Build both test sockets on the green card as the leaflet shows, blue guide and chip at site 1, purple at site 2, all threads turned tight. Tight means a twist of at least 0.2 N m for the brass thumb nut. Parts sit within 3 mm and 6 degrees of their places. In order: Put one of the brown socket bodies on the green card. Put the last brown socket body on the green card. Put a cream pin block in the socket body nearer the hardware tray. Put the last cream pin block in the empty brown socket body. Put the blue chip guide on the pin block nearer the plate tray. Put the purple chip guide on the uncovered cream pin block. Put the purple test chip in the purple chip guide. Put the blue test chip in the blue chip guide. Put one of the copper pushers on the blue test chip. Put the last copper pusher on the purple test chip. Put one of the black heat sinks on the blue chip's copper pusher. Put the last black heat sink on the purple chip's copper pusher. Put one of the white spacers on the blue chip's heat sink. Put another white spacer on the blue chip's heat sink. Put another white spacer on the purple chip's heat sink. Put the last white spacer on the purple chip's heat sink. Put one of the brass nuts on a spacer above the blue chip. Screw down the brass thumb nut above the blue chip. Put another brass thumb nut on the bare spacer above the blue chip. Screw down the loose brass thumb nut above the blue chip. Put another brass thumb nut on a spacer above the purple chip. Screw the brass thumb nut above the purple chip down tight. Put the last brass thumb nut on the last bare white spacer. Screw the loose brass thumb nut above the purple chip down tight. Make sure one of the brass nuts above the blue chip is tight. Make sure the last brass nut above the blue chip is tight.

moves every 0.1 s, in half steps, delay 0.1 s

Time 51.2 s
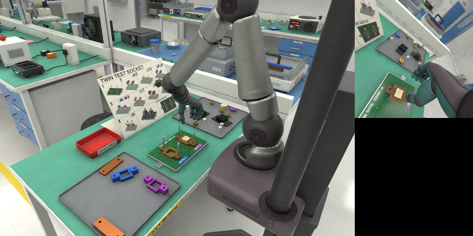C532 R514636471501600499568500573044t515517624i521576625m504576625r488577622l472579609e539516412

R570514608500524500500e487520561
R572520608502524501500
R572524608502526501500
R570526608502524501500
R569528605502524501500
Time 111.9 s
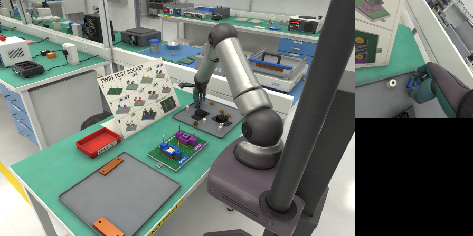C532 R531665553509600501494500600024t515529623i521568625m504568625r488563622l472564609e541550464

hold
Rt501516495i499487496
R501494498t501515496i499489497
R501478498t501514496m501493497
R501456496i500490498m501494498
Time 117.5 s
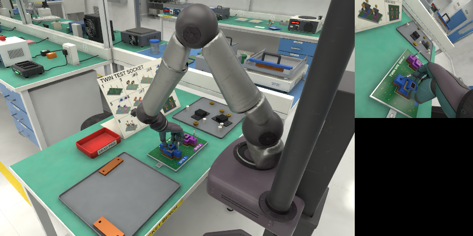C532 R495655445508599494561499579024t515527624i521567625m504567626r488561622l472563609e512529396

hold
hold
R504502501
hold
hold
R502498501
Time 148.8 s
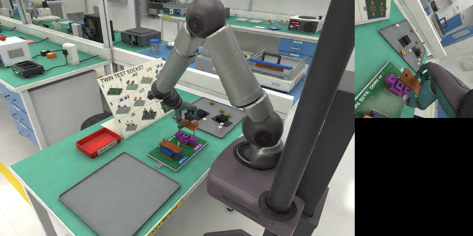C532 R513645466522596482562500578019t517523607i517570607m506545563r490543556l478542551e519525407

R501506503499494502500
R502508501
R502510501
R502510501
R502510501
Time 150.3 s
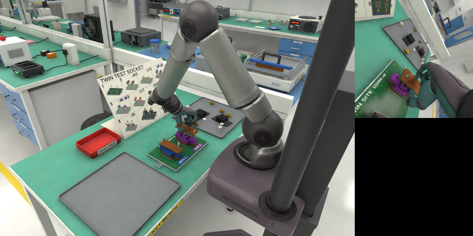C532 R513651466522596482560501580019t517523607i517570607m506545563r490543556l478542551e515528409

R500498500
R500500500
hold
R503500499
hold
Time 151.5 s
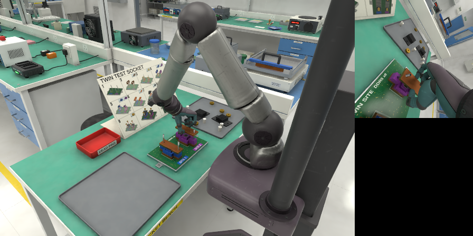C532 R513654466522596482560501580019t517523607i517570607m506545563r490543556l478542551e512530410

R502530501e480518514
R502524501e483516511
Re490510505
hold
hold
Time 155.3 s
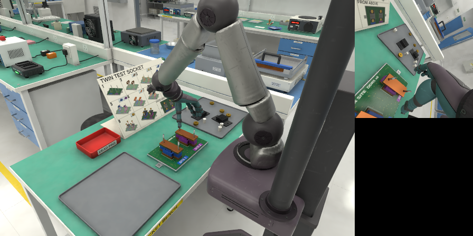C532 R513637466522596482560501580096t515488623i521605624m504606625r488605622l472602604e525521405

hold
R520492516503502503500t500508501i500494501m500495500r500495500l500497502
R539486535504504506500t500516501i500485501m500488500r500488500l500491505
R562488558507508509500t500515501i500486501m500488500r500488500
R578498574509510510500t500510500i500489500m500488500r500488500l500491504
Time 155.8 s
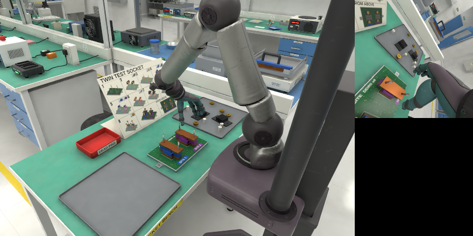C532 R516635469520596483561501579082t515499624i521594626m504598625r488598622l472599605e526520405

R588512582509510510500i500496500m500495500r500495500l500497501
R591522585509510510500i500498500m500495500r500495500l500497501
R591532583511510510500t500505500m500499500l500497501e493514555
R590538583511512510500t500501500m500498500e489520562
R590544583511512510500
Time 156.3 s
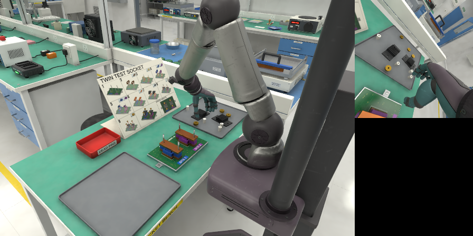C532 R533639487513599488567500574066t515508624i521588626m504589625r488589622l472591608e528521413

R588546582511512510500
R588548582511510510500m500499500
R586548579511510510500
R583546576511510510500
R577542570512510508500
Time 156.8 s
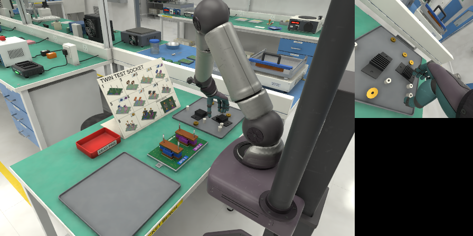C532 R551649504505600494572501569066t515507624i521588626m504588625r488588622l472590609e525528428

R564536559510508508500
R550528545509506505500
R530516528
R517506512504502501500
R506500502
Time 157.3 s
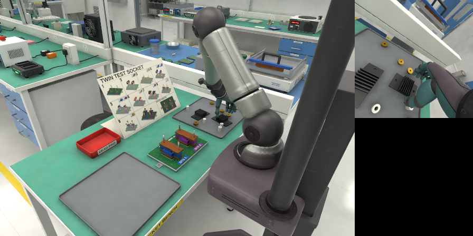C532 R561655514500600500576500565066t515507624i521588626m504588625r488588622l472590609e525535441

hold
hold
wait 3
R499500497
hold
hold
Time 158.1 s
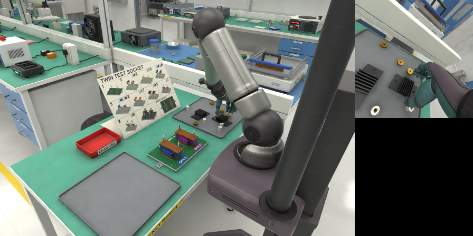C532 R562656514500600500576500565066t515507624i521588626m504588625r488588622l472590609e525535441

R501498498
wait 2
R501514498
R501528498
R501540498
R502540501
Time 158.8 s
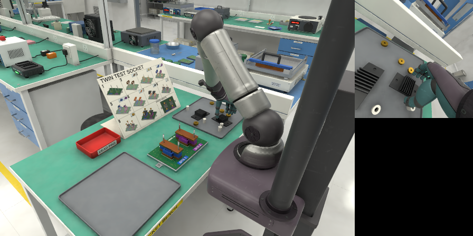C532 R561658514500600500576500565066t515507624i521588626m504588625r488588622l472590609e524537442

R502534501
R503526499
hold
hold
hold
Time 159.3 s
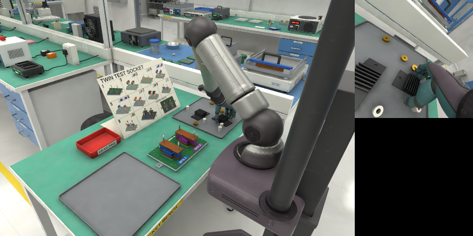C532 R561664514500600500576500565066t515507624i521588626m504588625r488588622l472590609e520542445

R503500499
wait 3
Rt500506500i500495500m500494500r500494500l500494501
Rt500512500i500489500m500488500r500488500l500486500
Rt500512500i500489500m500488500r500488500
Rt500505500i500494500m500497500r500495500l500496499
Rt500506499i500499499l500502500
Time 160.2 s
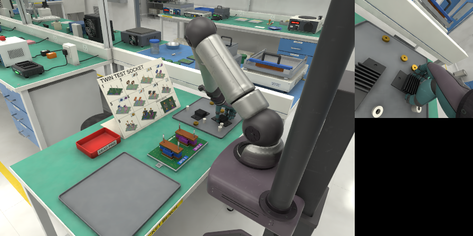C532 R562664514500600500576500565049t515515624i521579626m504579626r488578622l472577609e520543446

Rt501521496i500493498m500497498
Rt502533491i500485497m500492497
Ri500483498
Rt503532490i499478496m500485497r500495500l500495500
Rt503531491
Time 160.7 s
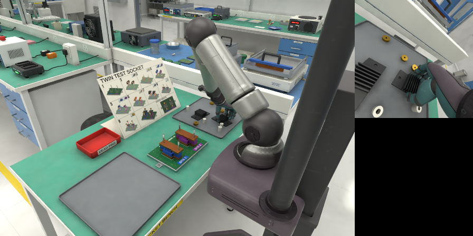C532 R561665514500600500576500565046t515520624i521580625m504581625r488578622l472579609e520543446

hold
Rt502530491i500479496m501486497
Rt502529492i500481497m501488498
Rt502526493i500483497
Rt501525494m500489498
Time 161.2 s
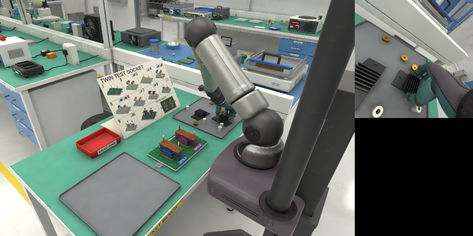C532 R562664514500600500576500565046t516519624i521579625m504580625r488573622l472575609e520543446

R500488500t501523495i500484498
R500468500t501522495i500485498
R498442495m500490498e535450472
R493418489500498500500t501522495i499487498e546432453
R478412473500496500500
R456422450500494500500
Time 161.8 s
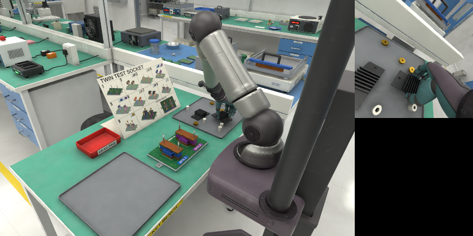C532 R561657514500600500576500565046t515518624i521579625m504579626r488573622l472575609e524536442

R436436429500494500500t501523495i500486498
R424448416500494500500
R421454413500494500500t501524495i500485498
R419456410500492500500
R419458410e531460411
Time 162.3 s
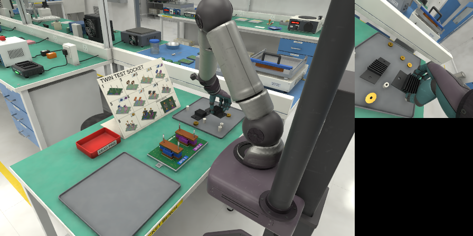C532 R549644501500600501573499568046t515518624i521579625m504579626r488573622l472575609e526525423

R419458410497492501500e542462417
R419464410497492501500e544468429
R418472409e537474437
R416484407500494500500
R414494406500492500500
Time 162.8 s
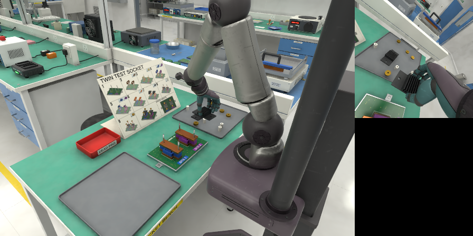C532 R532636483500600500569500572046t515518624i521579626m504579626r488573622l472575609e533518405

R416502407500492500500
R416508407500492500500
R416510407499494502500
R414512406497494501500
R418510409497494501500
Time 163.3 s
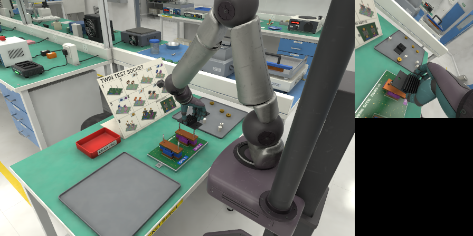C532 R512636462500600501565499576046t515518624i521579626m504579626r488573622l472575609e533517396

R424510416498494499500
R436508429500494500500
R448506443500494500500
R465504460
hold
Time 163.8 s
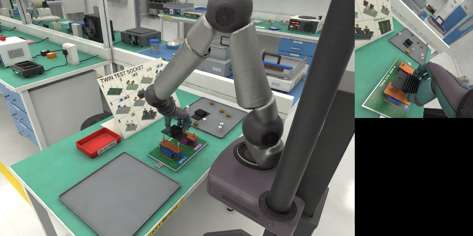C532 R497638446500600501562499578046t515518624i521579626m504579626r488573622l472575609e529519391

hold
Rt502523495i500486498
hold
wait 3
R503498503
hold
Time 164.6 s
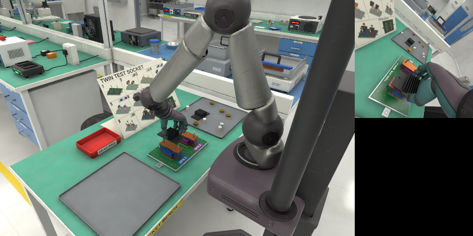C532 R496639444500600501562499579046t515518624i521579626m504579626r488573622l472575609e528519391

hold
R504498501
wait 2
R504500499
R504504499502498501500
R504506499503496499500
R504510499
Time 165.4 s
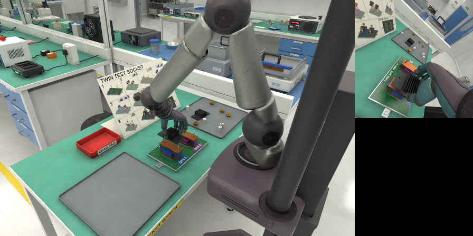C532 R496639444500600501562499579046t515518624i521579626m504579626r488573622l472575609e528519391

R504510499
R504512499
R503512499
R502512501
R502510501
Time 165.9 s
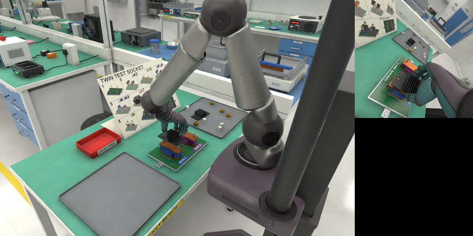C532 R496642444501600502560498580046t515518624i521579626m504579626r488573622l472575609e526520390

R504510501
R504510501
R504512501
R504510501
hold
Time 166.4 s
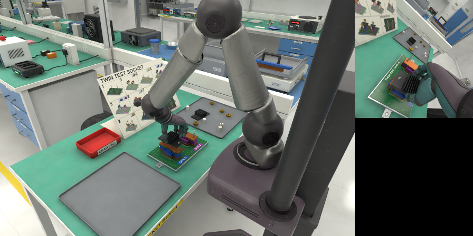C532 R496644444501600502560498580046t516518624i521579626m504579626r488573622l472575609e523521390

hold
hold
R502502501
R500502500
R501504498
R503504499
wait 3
R503498499t501524494
R503494499
R503496499
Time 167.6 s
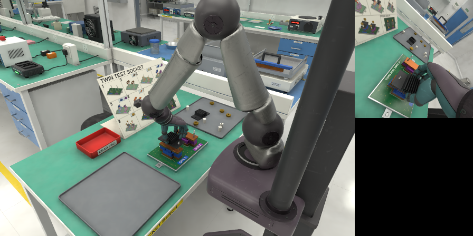C532 R496645444501600502560498580046t516518624i521579626m504579626r488573622l472575609e523522390

R503500499
R504502501
hold
hold
R504500501
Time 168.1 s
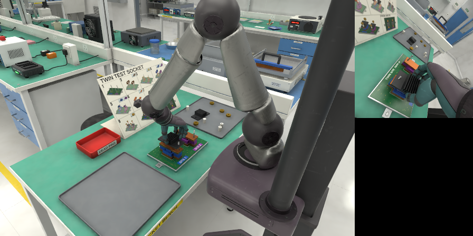C532 R496645444501600502560498580046t516518624i521579626m504579626r488573622l472575609e523522390

hold
R502500501
R500500500
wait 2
R503498499
Ri499485497m501490497
R504500499
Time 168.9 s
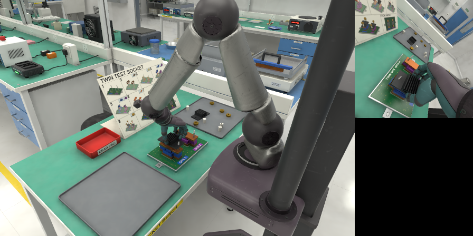C532 R496646444501600502560498580046t516518624i521579626m504579626r488573622l472575609e522522390

hold
hold
Rt501526494
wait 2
R504510501498500499500
R504522501
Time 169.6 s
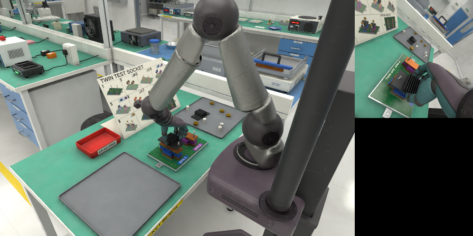C532 R496646444501600502560498580046t515517624i521578625m505579625r488573622l472575609e522522390

R504530501
R502528501498498499500
hold
R502508501
hold
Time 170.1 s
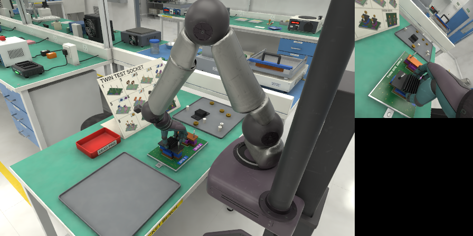C532 R496651444502600500560499580046t515517624i521578625m505579625r488573622l472575609e518525390

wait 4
Rt501513498i500493499m500495499
R502498501t501500500i500499500m500499500
R502496501t500498500i500502500m500502500r500502500l500502500
R502490501t500496500i500504500m500504500r500505500l500505500
R502468501t500489500i500510500m500511500r500514500l500513500
R506442502500504500500t500489500i500509500m500508500r500513500l500513500
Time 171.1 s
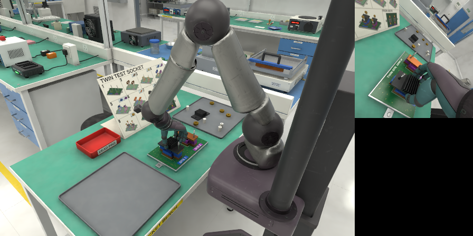C532 R496650444502600500560499580053t515514624i521582625m505582625r488576622l472578609e518525390

R510416514499516502500t500493500i500504500m500504500
R518408532499532502500t500499500m500499500
R532430566500548500500l501500500
R543462594500558500500
R553488614500564500500
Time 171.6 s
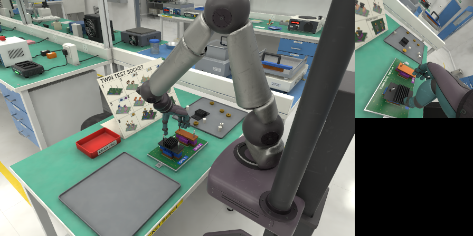C532 R499635451501600500573499568067t515506624i521588625m504587625r488587622l472590609e528519392

R557500622500566500500e449530567
R558504624500566500500
R558506624500566500500
R558506624501564503500
R558510623502564501500
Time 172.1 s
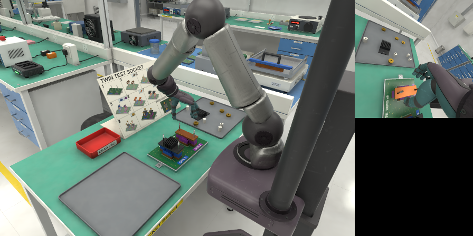C532 R510635475501600499596499527067t515506625i521588625m504587625r488587622l473590609e518525406

R559518621502564501500
R558530618500566500500
R556540617501566503500
R553550614501566503500
R554554612502564501500
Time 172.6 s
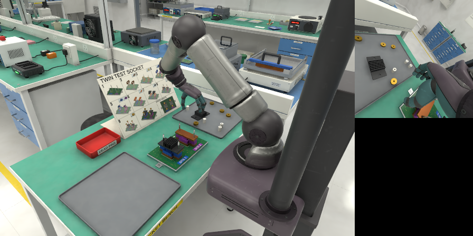C532 R521641500500600499598499481067t515506625i521588625m504587625r488587622l473590609e510539428

R552558610500564500500
R550556605502562501500
R546552597501558503500
R540544580501548503500
R533534563501538503500
